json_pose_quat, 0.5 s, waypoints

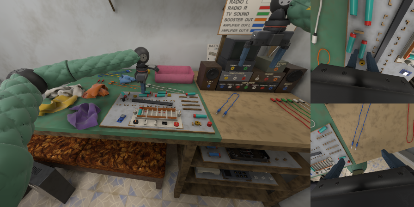R 728 -306 1087, 0 0 -100, 0 -100 0, 110. L 769 226 880, 0 0 -100, -99 -10 0, 26. Base. Camera 149 18 1231, 80 17 -57, 21 -98 0
{"right": {"position": [0.728, -0.306, 1.087], "rotation": [0.000, 1.000, 0.000, -0.001], "gripper": 0.110}, "left": {"position": [0.769, 0.226, 0.880], "rotation": [0.000, 0.742, -0.671, -0.001], "gripper": 0.026}, "base": [0.000, 0.000, 0.000]}

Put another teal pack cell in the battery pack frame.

{"right": {"position": [0.727, -0.306, 1.087], "rotation": [0.001, 1.000, 0.000, -0.001]}, "left": {"position": [0.768, 0.226, 0.852], "rotation": [-0.001, 0.740, -0.673, 0.000]}}
